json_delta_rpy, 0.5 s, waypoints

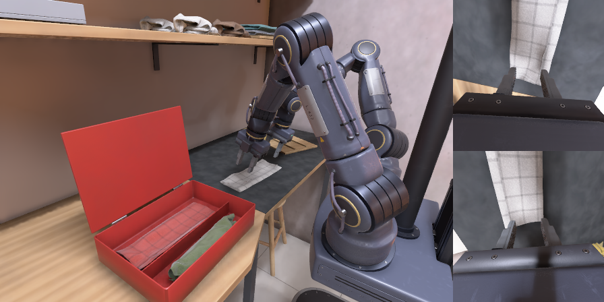R 443 -185 77, 27 -3 -96, 95 -12 28, 44. L 460 -1 77, 28 -3 -96, -95 12 -28, 44. Base. Camera 56 736 471, 51 -77 -38, -83 -56 2

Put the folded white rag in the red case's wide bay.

{"right": {"position": {"x": -5.1, "y": -0.9, "z": -7.1}, "rotation": {"roll": 0.1, "pitch": 3.0, "yaw": 0.1}}, "left": {"position": {"x": -1.5, "y": 5.2, "z": -7.0}, "rotation": {"roll": 0.2, "pitch": 3.2, "yaw": -0.5}}, "base": {"forward": 0.0, "left": 0.2, "turn_left": 0.0}}
